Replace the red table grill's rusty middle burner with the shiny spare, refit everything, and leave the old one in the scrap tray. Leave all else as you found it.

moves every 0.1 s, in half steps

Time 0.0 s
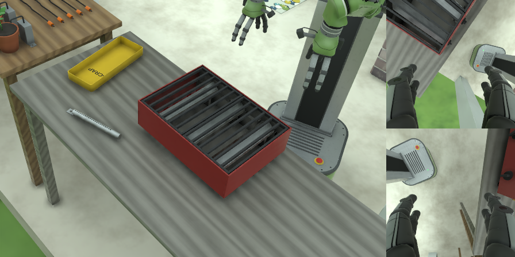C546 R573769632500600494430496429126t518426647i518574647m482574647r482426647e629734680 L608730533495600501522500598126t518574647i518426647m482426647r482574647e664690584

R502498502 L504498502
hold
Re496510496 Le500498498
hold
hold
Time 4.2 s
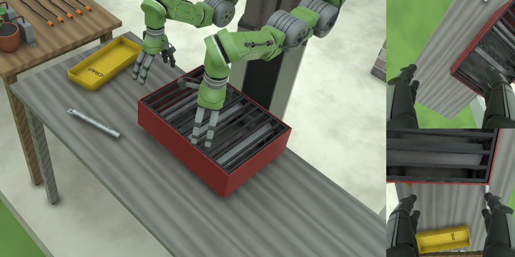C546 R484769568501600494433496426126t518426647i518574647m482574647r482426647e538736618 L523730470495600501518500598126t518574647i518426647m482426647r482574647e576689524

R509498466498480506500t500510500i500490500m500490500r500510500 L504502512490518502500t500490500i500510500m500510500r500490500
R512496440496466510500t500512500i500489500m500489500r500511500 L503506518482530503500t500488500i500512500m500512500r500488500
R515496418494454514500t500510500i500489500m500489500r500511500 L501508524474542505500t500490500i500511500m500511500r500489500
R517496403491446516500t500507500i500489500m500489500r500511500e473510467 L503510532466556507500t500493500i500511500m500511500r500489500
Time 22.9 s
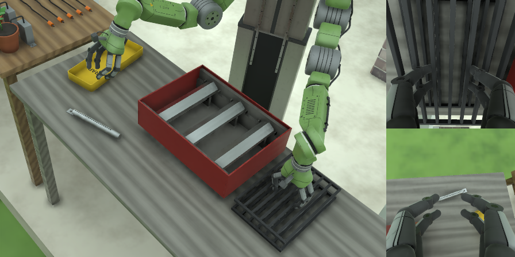C546 R437762555458587475436492577041t518471647i518528646m482529646r482472646e526733610 L598808469500600501430499572067t518542646i518459646m482459646r482542646e617729542

L496530502
L498524504t500473494i500540489m500540489r500460489
L498510504t500491499i500514498m500514498r500486498
Lt500501500i500499500m500499500r500501500
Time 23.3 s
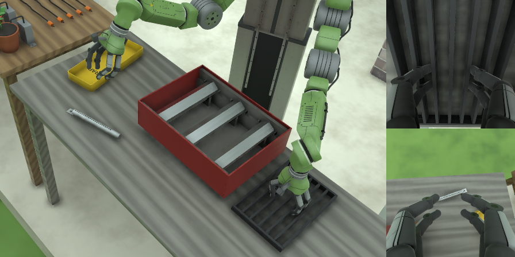C546 R438762555458587475436492577041t518471647i518528646m482529646r482472646e526733610 L598814469500600501431500572068t518542646i518458647m482458647r482542646e616730541

Lt500501500i500499500m500499500r500501500
Lt500502500i500499500m500499500r500501500
Lt500502500i500499500m500499500r500501500
Lt500505500i500495500m500495500r500505500
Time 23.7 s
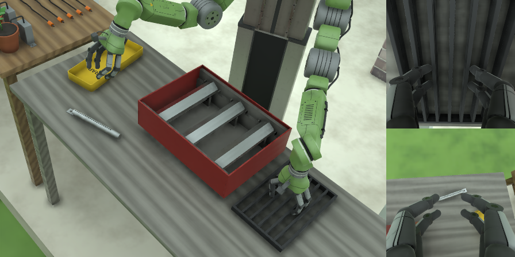C546 R437762555458587475436492577041t518471647i518528646m482529646r482472646e525733610 L597813469500600500431500572074t518545646i518455647m482455647r482544646e616730541

Lt500505500i500494500m500494500r500506500
Lr500504500
L502500504i500498500m500498500
hold
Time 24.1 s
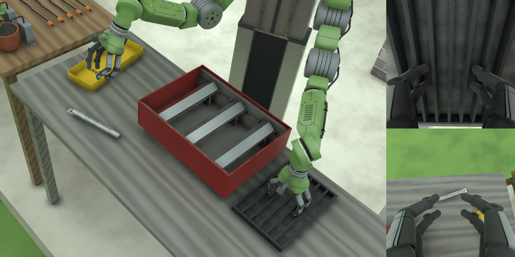C546 R437762555458587475436492577041t518471647i518528646m482529646r482472646e525733610 L597814469500600500431500572084t518550646i518450647m482450647r482549646e616730541

hold
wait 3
L500498500
hold
hold
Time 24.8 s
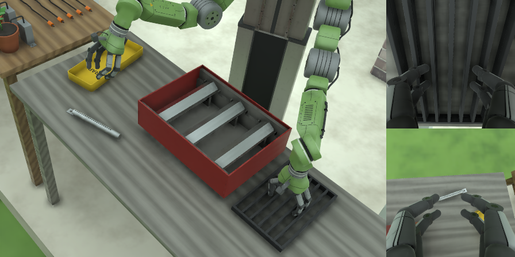C546 R437762555458587475436492577041t518471647i518528646m482529646r482472646e525733610 L597814469500600500431500572084t518550646i518450647m482450647r482549646e616730541

hold
L500482502
L500462504498500500500t500496500i500503500m500503500r500497500
L498438506492498504500t500495500i500505500m500505500r500494500
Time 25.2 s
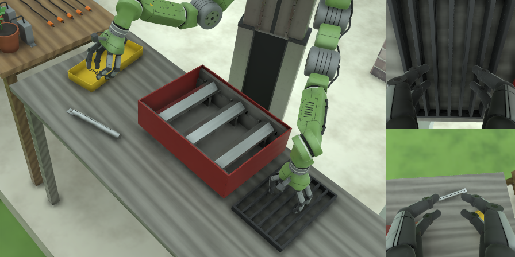C546 R437762555458587475436492577041t518471647i518528646m482529646r482472646e525733610 L597808469500600499430500572080t518548646i518451647m482451647r482548646e616730542

L494422512486496506500t500483499i500523498m500523498r500477498
L489410516478496509500t500498500i500503500m500503500r500498500
L485406520472494513500t500489499i500516498m500516498r500485498
L483406523469492515500t500507501i500491501m500491501r500510501
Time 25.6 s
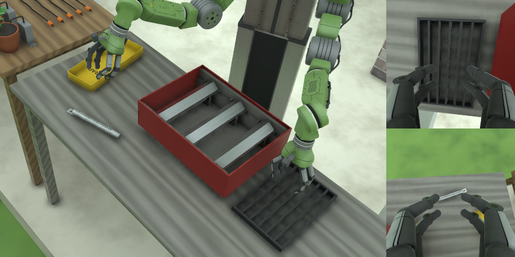C546 R437762555458587475436492577041t518471647i518528646m482529646r482472646e525733610 L594789472492598481427508568055t518537646i518466646m482466646r482534646e620730556

L481412523469492515500
L477422527469492515500
L473430533470494513500
L465442541478496509500
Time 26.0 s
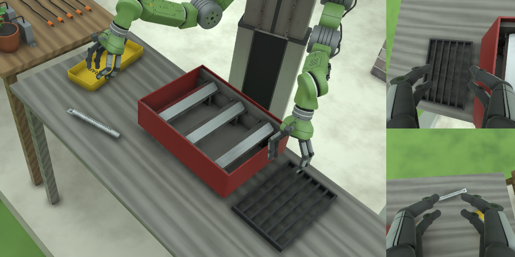C546 R437762555458587475436492577041t518471647i518528646m482529646r482472646e525733609 L588773478485590459423515562073t518545647i518456647m482456647r482545647e624730573

L458452549490498506500
L446468560504500500500
L436482572516504493500
L429494578522506491500
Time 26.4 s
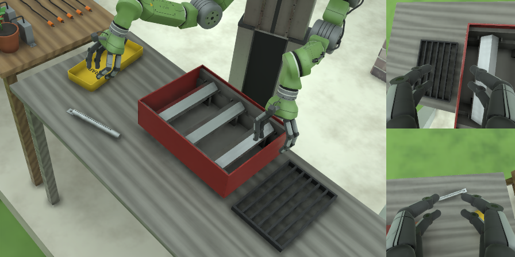C546 R437762555458587475436492577041t518471647i518528646m482529646r482472646e525733609 L576767491486592463424514563074t518545647i518455647m482455647r482545647e626728577

L429504580522506491500
L431510580522504493500
L431510582522504493500
L429510582520506493500
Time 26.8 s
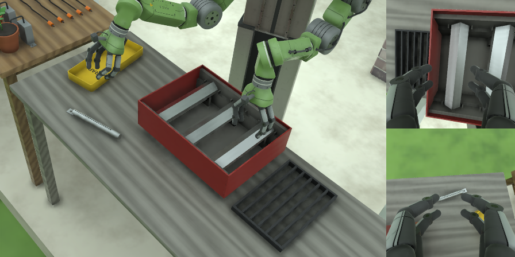C546 R437762555458587475436492577041t518471647i518528646m482529646r482472646e525733609 L563769506491597476426509567074t518545647i518455647m482455647r482545647e622726574

L431510582520506493500
L431510580522504493500
L431510578522504493500
L438512572520504493500
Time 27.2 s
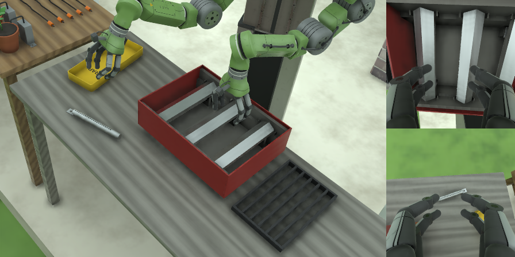C546 R437762555458587475436492577041t518471647i518528646m482529646r482472646e525733609 L546771526498600493429503571074t518545647i518455647m482455647r482545647e613724570

L448514560516504495500
L467522541512502496500
L483530521
L496536510
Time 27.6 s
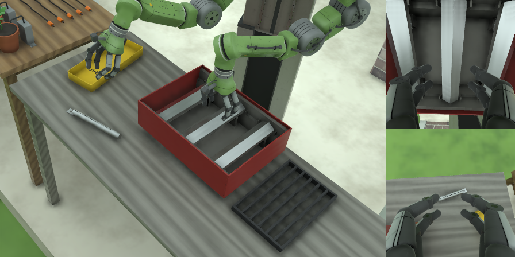C546 R437762555459587475436492577041t518471647i518528646m482529646r482472646e525733610 L539777533501600500430501571074t518545647i518455647m482455647r482545647e607724568

L502538504
L502538500
L502538500
L502538500
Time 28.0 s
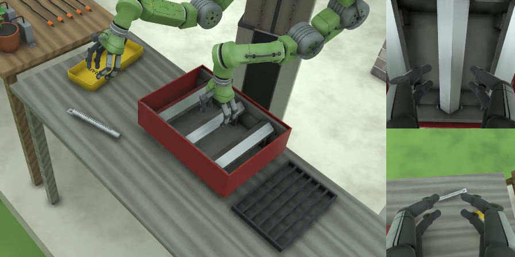C546 R437762555458587475436492577041t518471647i518528646m482529646r482472646e525733610 L539786534500600500430500572074t518545647i518455647m482455647r482545647e607728569

L502538500
L502532502
L504526502
L504514500
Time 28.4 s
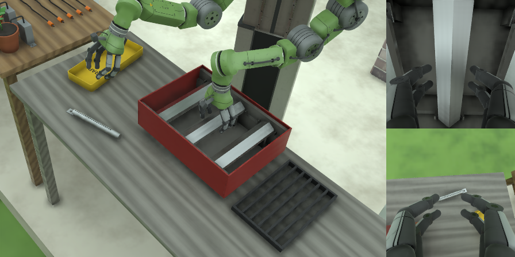C546 R437762555459587475436492577041t518471647i518528646m482529646r482472646e525733610 L539792534500600500430500572074t518545647i518455647m482455647r482545647e608730569

L502506500
hold
hold
hold
L500500500500502500500t500498500i500503500m500503500r500496500
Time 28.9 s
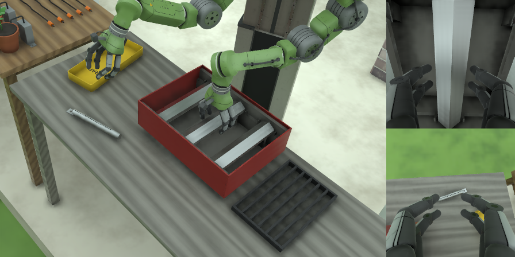C546 R437762555459587475436492577041t518471647i518528646m482529646r482472646e525733610 L539793534500600500430500572074t518545647i518455647m482455647r482545647e608731569

L498500498t500489499i500515498m500515498r500484499
Lt500496500i500504500m500504500r500496500
L502500500t500495500i500504500m500504500r500495500
Lt500495500i500505500m500505500r500495500
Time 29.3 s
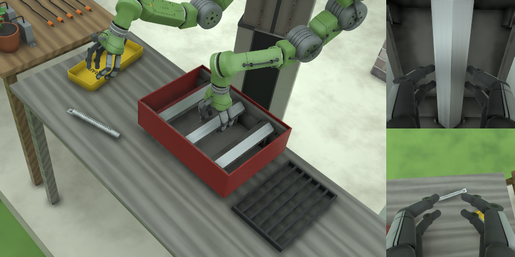C546 R437762555459587475436492577041t518471647i518528646m482529646r482472646e525733609 L538793533500600500431500572059t518538647i518463647m482463647r482537647e607731568

Lt500495500i500505500m500505500r500495500
Lt500495500i500505500m500505500r500495500
Lt500493499i500510498m500510498r500490498
Lt500479494i500530491m500530491r500470491
Lt500467488i500546480m500546480r500454480
Lt500465486i500549476m500549476r500451476
L502496502
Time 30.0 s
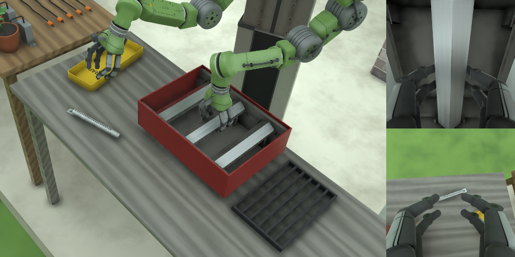C546 R437762555459587475436492577041t518471647i518528646m482529646r482472646e525733610 L538793533500600500431500572049t518532646i518467646m482467646r482533646e607731568

L502482502
L502464500
L502442500
R504498500 L504422500500500502500
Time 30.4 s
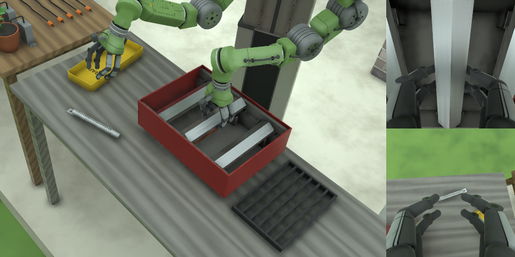C546 R437762555459587475436492577041t518471647i518528646m482529646r482472646e525733610 L538786533500600500431500572049t518532646i518467646m482467646r482532646e607729568

R514498488498498500500 L512410490498500502500
R527500473496496498500 L527410475496500504500
R544500451494494496500 L548428454490498508500
R560502436494492496500e510498498 L564450438486498512500
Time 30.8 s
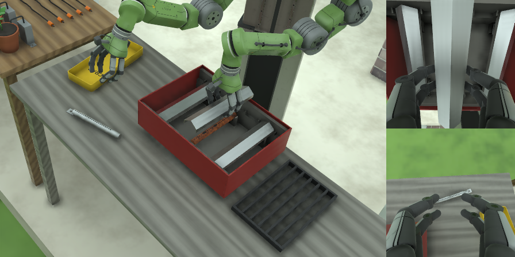C546 R441763551460587472435494575041t518471647i518529646m482529646r482472646e526733609 L542771529497600498431500572049t518532646i518467646m482467646r482532646e611723569

R573502426492490494500e512498498 L572462430484498513500
R577502425490490494500e510502498 L572468428484498513500
R581504427492490492500e508502496 L573474426484498513500
R584504431492490492500 L573476426484496511500
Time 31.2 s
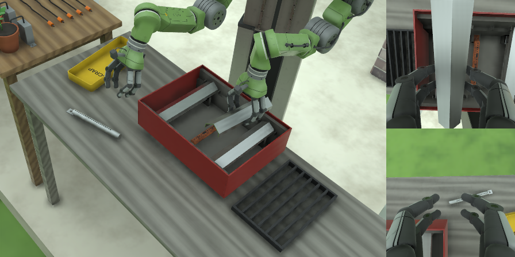C546 R458764533467587465429501570041t518471647i518529646m482529646r482472646e529733609 L558763512486598485430501571049t518532646i518467646m482467646r482532646e620724573

R588502439492490492500 L570480428484490509500
R594502449492490492500 L566486430482484509500
R601502463494490490500 L566490428480478509500
R607502478494490490500 L568492428478476509500
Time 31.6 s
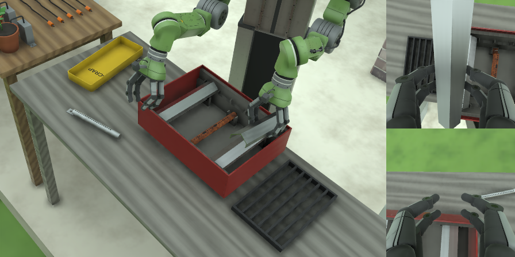C546 R479764521475588459425509565041t518471647i518529646m482529646r482472646e532734610 L573760496481594471422504563049t518532646i518467646m482467646r482532646e624726575

R608504492494490490500 L566494432478476509500
R610508504494490490500 L558496438480478509500
R608512516496490490500 L542498453486484506500
R605518524496490490500 L527498473492490504500
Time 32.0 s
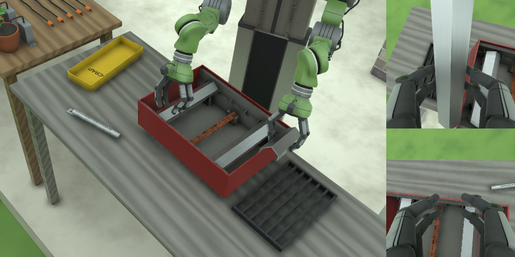C546 R502766521483587455421516559041t518471647i518529646m482529646r482472646e536735619 L585759482480588456413506550049t518532646i518467646m482467646r482532646e625730577

R601524529494484490500 L512498486496494502500
R597528533492480490500 L504496496
R593532537492478492500
R583530537492480492500 L500498504498500500500
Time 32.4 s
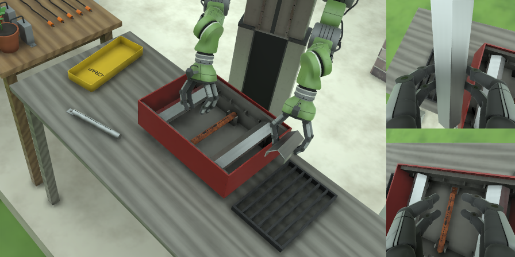C546 R524772527495586449415523548041t518471647i518529646m482529646r482472646e537735634 L587759480481587454412506547049t518532646i518467646m482467646r482532646e625730576

R559522528494486494500e493508542 Le502500504
R535514517498492496500
R518506509
R508502504500498498500
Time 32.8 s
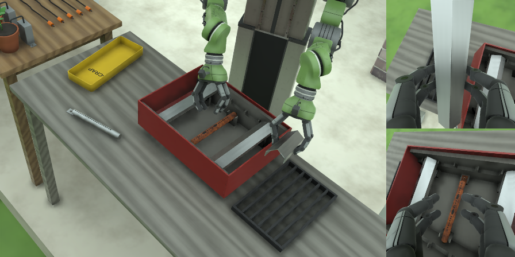C546 R533775532501585447413526542041t518471647i518529646m482529646r482472646e535736640 L587759480481586453412506547049t518532646i518467646m482467646r482532646e625730577

R504502502
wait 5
R500500502
hold
hold
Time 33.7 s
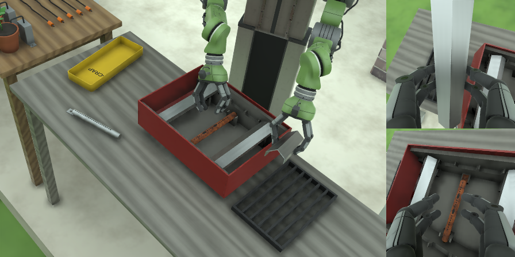C546 R533776532501585447413527541041t518471647i518529646m482529646r482472646e535736640 L587759480481586453412506547049t518532646i518467646m482467646r482532646e625730577

hold
R502504502506504500500
R506512502516508499500
R510520502524512497500
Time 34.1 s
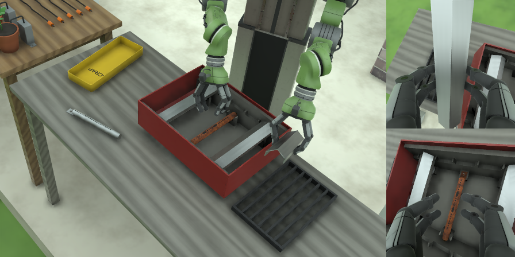C546 R534778532500589454415524547041t518471647i518529646m482529646r482472646e535736638 L587759480481586453412506547049t518532646i518467646m482467646r482532646e625730577

R512524502530514495500
R512524502532516495500
R512524502532518497500
R512524502532518497500
